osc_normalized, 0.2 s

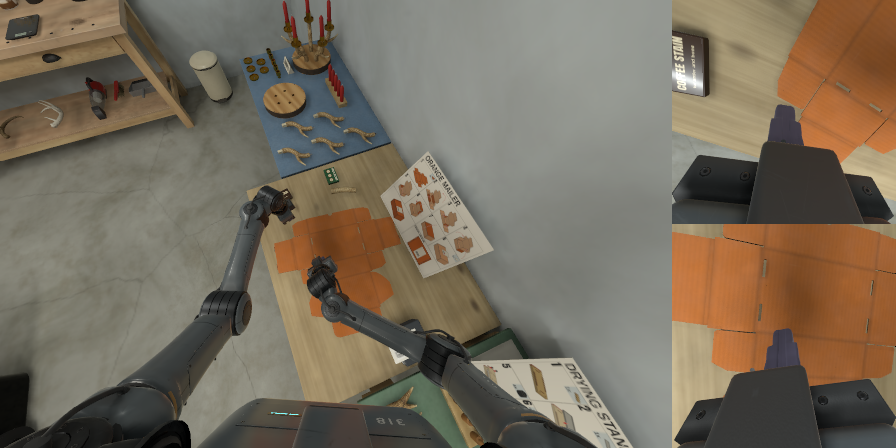R 393 63 106, 50 6 -86, 53 -81 25, 0. L 565 213 112, 10 -10 -99, -81 -59 -2, 0. Base. Camera 216 3 966, 36 2 -93, 6 -100 0

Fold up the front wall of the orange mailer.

[0.000, 0.000, 0.000, 0.000, 0.000, 0.000, 0.99, 0.000, 0.000, 0.000, 0.000, 0.000, 0.000, 1.00, 0.078, 0.227, -0.181]
